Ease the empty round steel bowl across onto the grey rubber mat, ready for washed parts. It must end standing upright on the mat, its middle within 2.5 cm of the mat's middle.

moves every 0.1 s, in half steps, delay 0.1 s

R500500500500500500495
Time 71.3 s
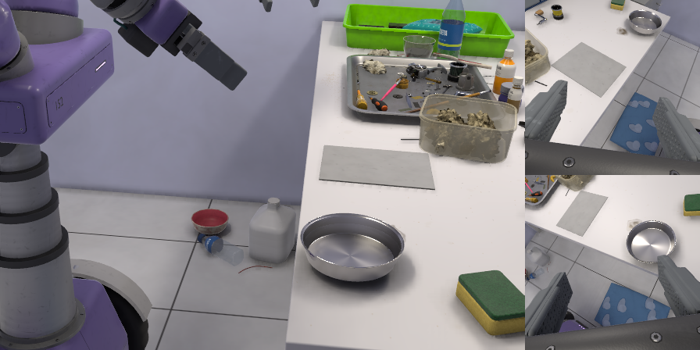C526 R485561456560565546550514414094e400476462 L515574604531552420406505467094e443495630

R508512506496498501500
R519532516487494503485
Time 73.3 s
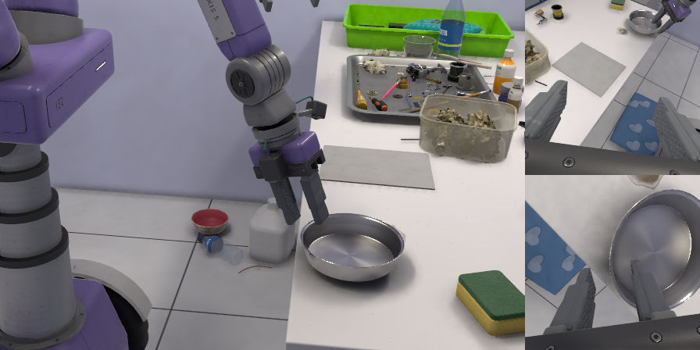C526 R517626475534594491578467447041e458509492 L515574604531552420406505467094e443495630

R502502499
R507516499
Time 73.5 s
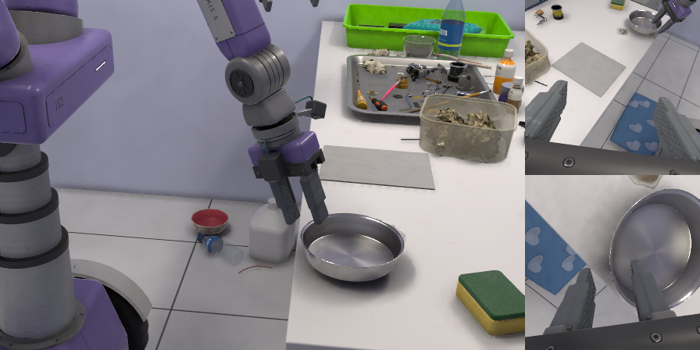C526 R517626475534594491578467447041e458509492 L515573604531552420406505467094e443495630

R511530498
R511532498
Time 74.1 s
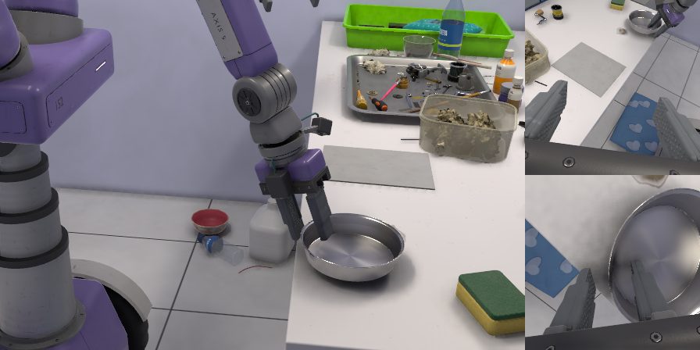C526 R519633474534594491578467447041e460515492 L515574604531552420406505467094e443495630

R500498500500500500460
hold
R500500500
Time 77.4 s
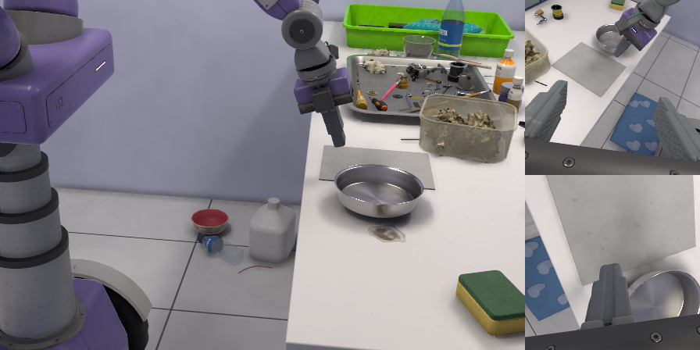C526 R536622540535594506593467484000e457520531 L515574604531552420406505467094e443495630

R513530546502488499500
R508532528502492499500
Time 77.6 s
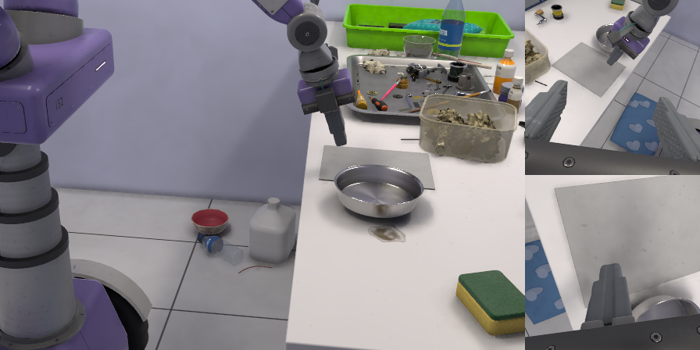C526 R538625547534594508594467490000e457525534 L515574604531552420406505467094e443495630

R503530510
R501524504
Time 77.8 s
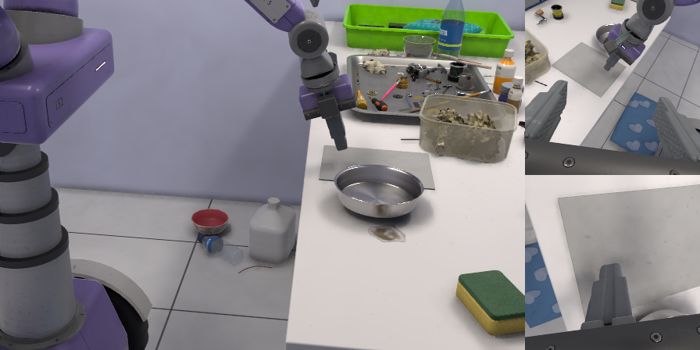C526 R538629550534594509594467492000e458530535 L515574604531552420406505467094e443495630

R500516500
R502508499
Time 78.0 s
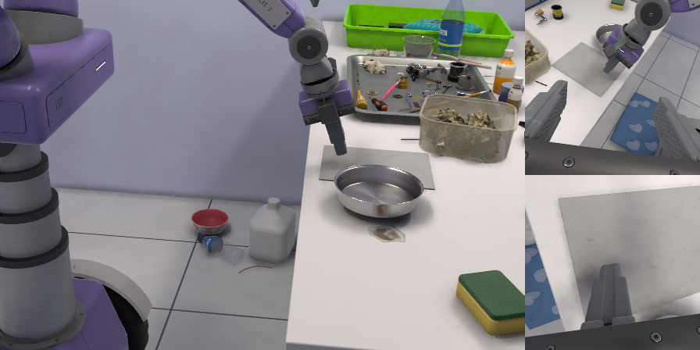C526 R538631550534594509594467492000e458532535 L515574604531552420406505467094e443495630

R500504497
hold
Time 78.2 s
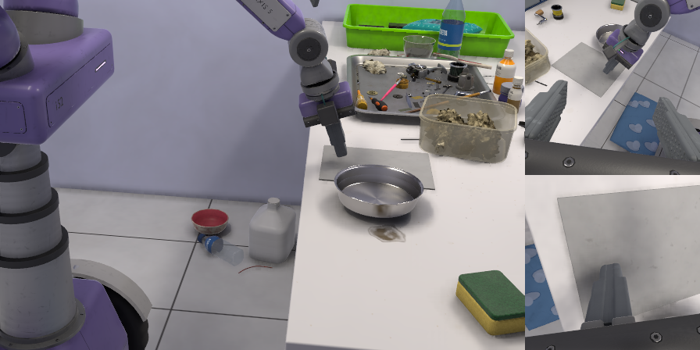C526 R538632550534593509594466492000e459533535 L515574604531552420406505467094e443495630

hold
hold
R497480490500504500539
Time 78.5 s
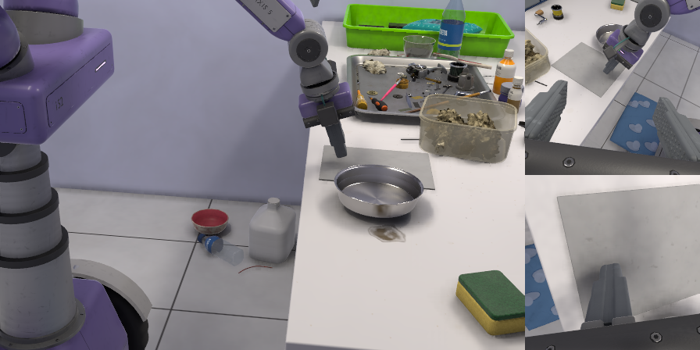C526 R538632549534593509594466492000e459533535 L515574604531552420406505467094e443495630

R492458472500508500500
R486448444500510500500
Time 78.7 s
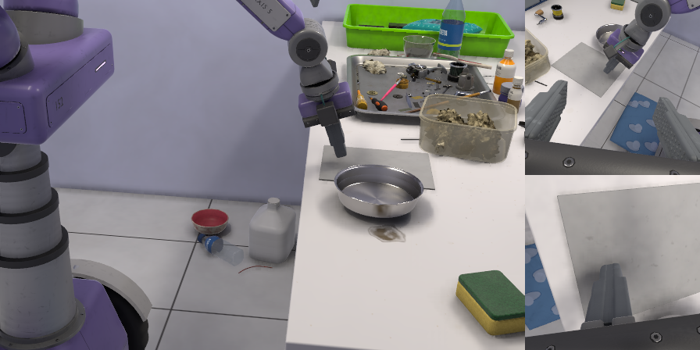C526 R538631549534594509594467491000e458531534 L515574604531552420406505467094e443495630

R477456417500514500500
R472470400500516500500
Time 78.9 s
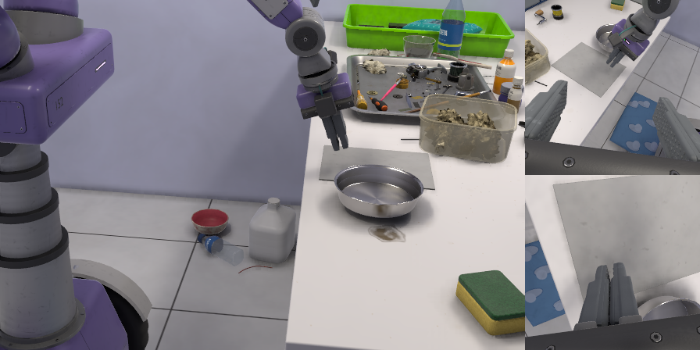C526 R536625543535593508593466487013e458524532 L515574604531552420406505467094e443495630

R472484397500516500500
R480502406498514501500
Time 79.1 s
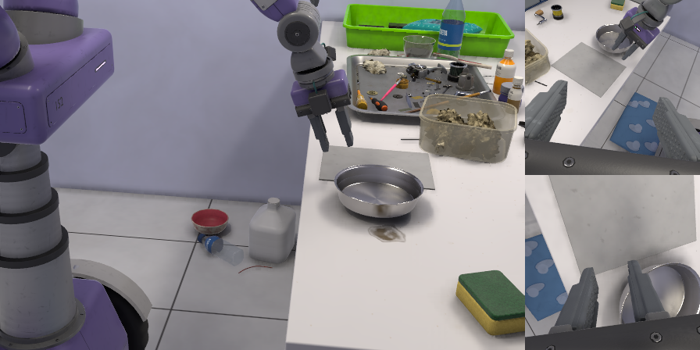C526 R534621532536593506592466481039e457516527 L515574604531552420406505467094e443495630

R489516423498512501500
R498526449500510500500
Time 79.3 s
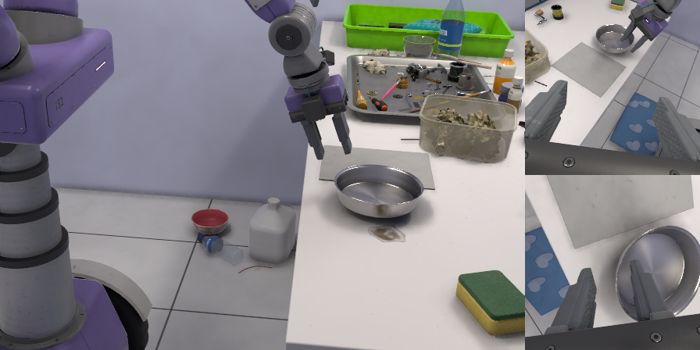C526 R531621522536593504591466476039e458513521 L515573604531552420406505467094e443495630

R505528475500506500500
R505520493
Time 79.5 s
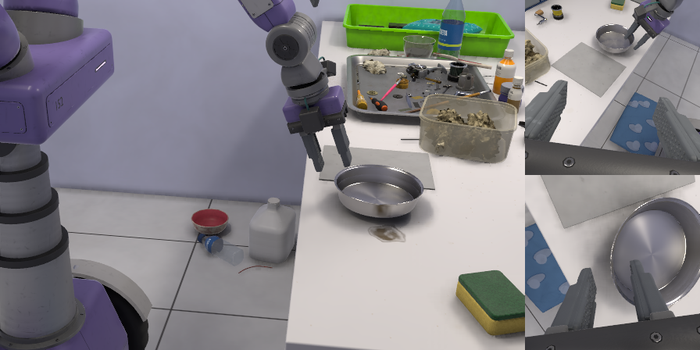C526 R531624516536593502590466473039e459514518 L515574604531552420406505467094e443495630

hold
hold
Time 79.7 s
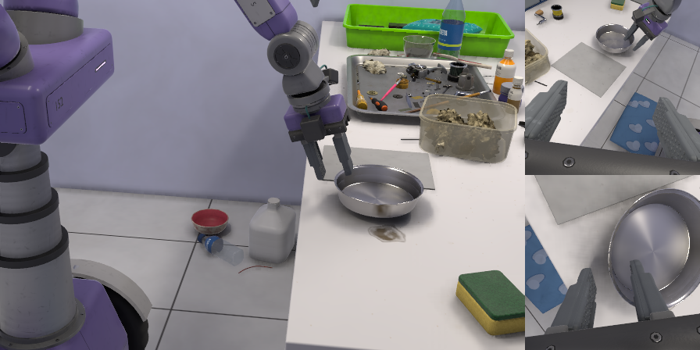C526 R531626515536593502590466472039e460516517 L515574604531552420406505467094e443495630

hold
hold
R507514502
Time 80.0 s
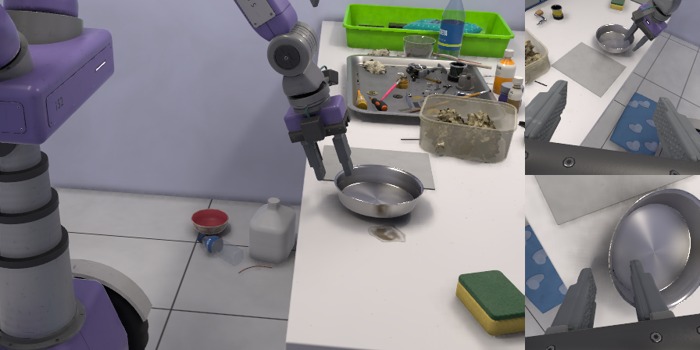C526 R531626515536593502590466472039e460517517 L515574604531552420406505467094e443495630

R513530502
R510534502
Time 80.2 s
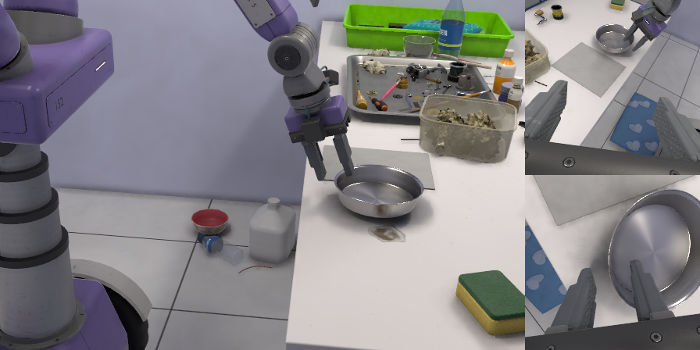C526 R532627515536593502590466472039e460518518 L515573604531552420406505467094e443495630

R510524502
R506512500
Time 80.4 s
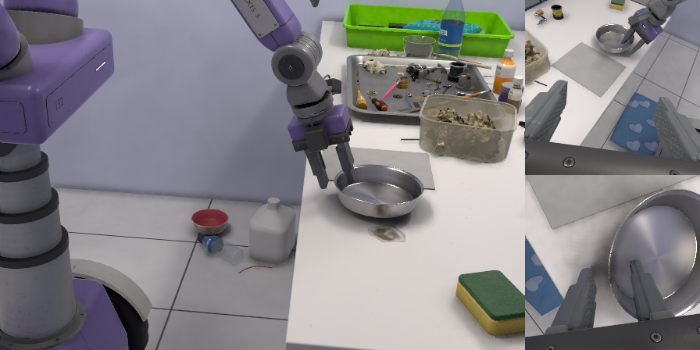C526 R533631515535594502590466472039e461522518 L515574604531552420406505467094e443495630

hold
hold
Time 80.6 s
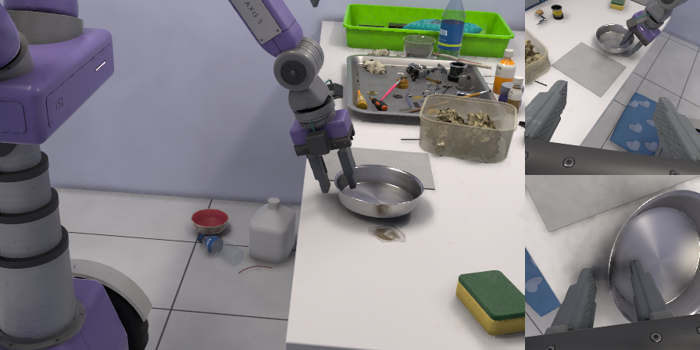C526 R534633515535593502590466472039e462523518 L515574604531552420406505467094e443495630

R500500500500500500461
hold
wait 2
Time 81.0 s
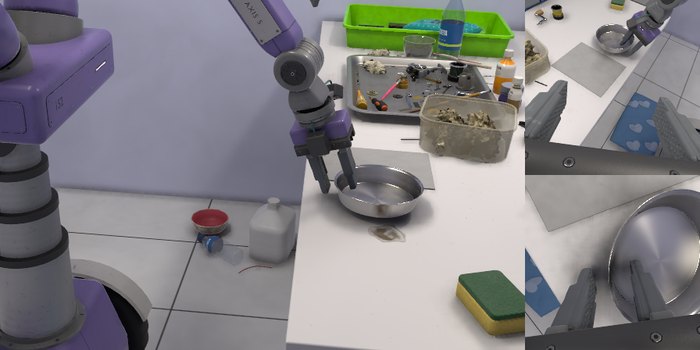C526 R534633515536593502590466472039e462523518 L515574604531552420406505467094e443495630

hold
hold
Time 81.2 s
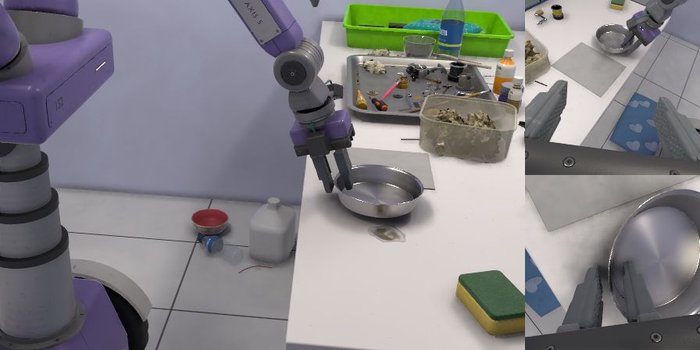C526 R534633515536593502590466472018e462523518 L515574604531552420406505467094e443495630

hold
hold
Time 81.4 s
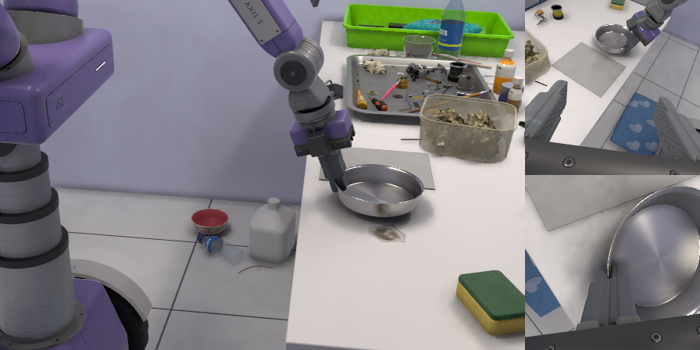C526 R534633515536593502590466472003e462523518 L515574604531552420406505467094e443495630

R498498501
R498490501
R501478502
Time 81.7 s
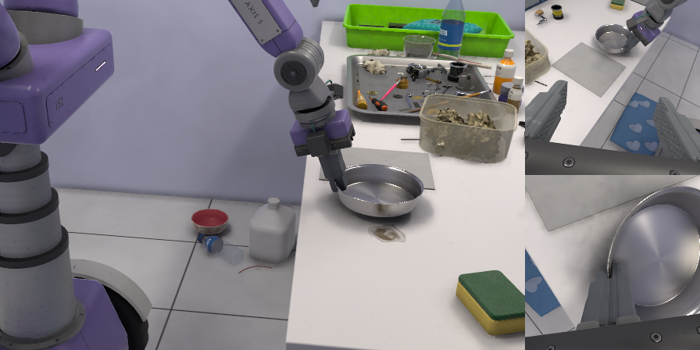C526 R534633515535594502590466472003e462523518 L515574604531552420406505467094e443495630

R503464500
R502458499
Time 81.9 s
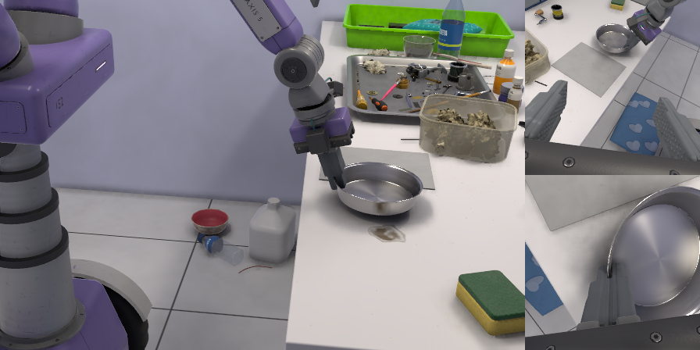C526 R534631515535594502590467472003e462522518 L515574604531552420406505467094e443495630

R502470499
hold
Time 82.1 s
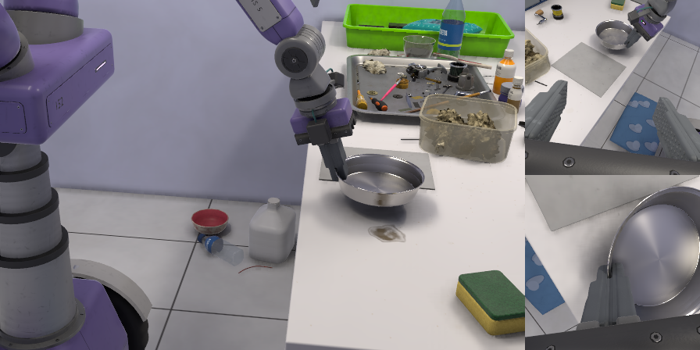C526 R534627515535594502590467472003e460519518 L515574604531552420406505467094e443495630

R500498500
hold
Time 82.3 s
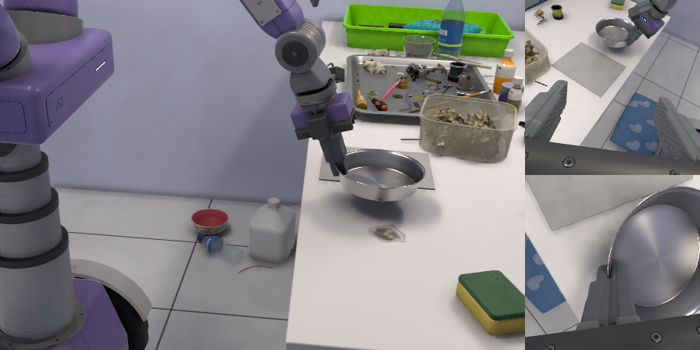C526 R534625515535594502590467472003e460518518 L515573604531552420406505467094e443495630

R500496503500500497500
R502496517500498497500
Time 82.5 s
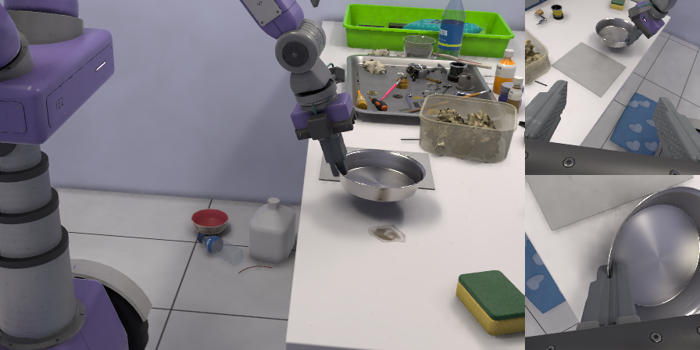C526 R534625515535594502590467472003e460518518 L515574604531552420406505467094e443495630

R506494534499494498500
R508494556499490498500
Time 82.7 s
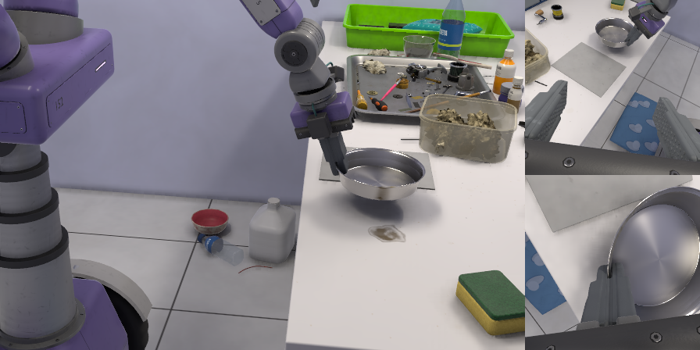C526 R534625517535593502590467472003e460518519 L515574604531552420406505467094e443495630

R511492575500486497500
R512494587500484497500
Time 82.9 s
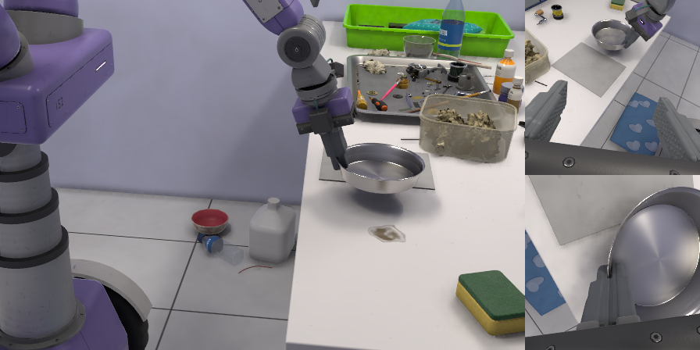C526 R535625522535594503591467476003e459519522 L515574604531552420406505467094e443495630

R511496596499484498500
R510502589499486498500
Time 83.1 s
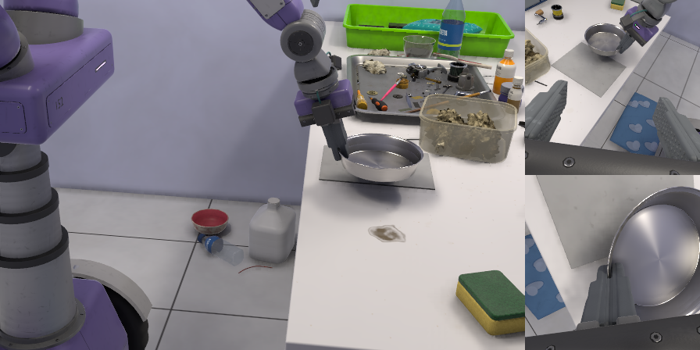C526 R536624529535593505592466480003e459520527 L515574604531552420406505467094e443495630

R510510573500488497500
R507520552500490497500
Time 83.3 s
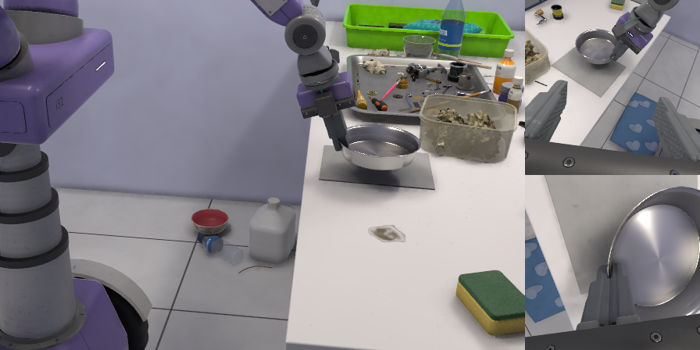C526 R537624542535594507593467487003e458524532 L515574604531552420406505467094e443495630

R505526533502492499500
R502524514
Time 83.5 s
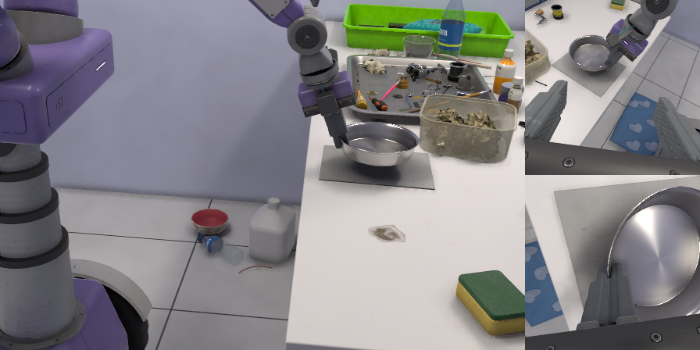C526 R538627548535593508594466490003e458528535 L515574604531552420406505467094e443495630

R503520503500498497500
R500514500
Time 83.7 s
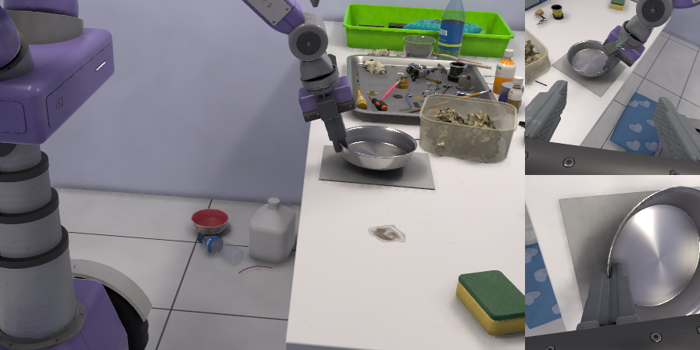C526 R538630550534594509594467492003e458531535 L515574604531552420406505467094e443495630

R500508500
hold
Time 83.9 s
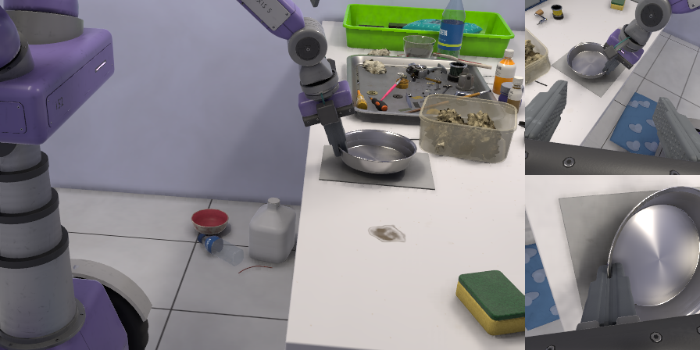C526 R538632550535593510594466492003e458532535 L515574604531552420406505467094e443495630

hold
R502502499501500502530
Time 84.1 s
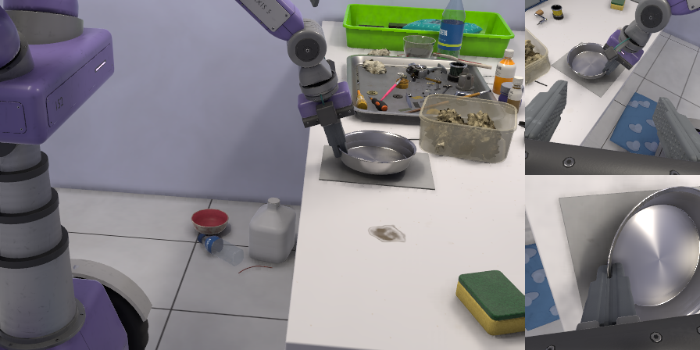C526 R538632550535593509594466492003e458532535 L515573604531552420406505467094e443495630

hold
hold
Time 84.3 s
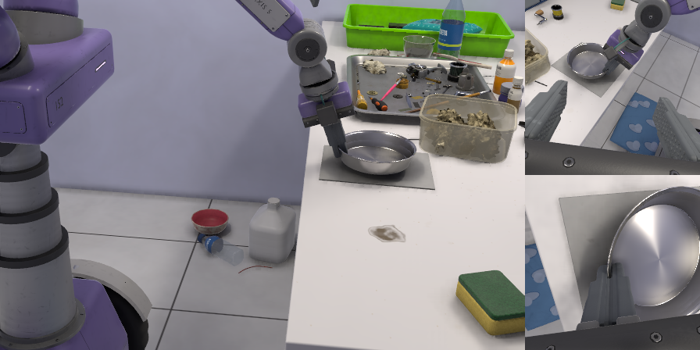C526 R538632550534593510594467492003e459533535 L515574604531552420406505467094e443495630

hold
R500502500
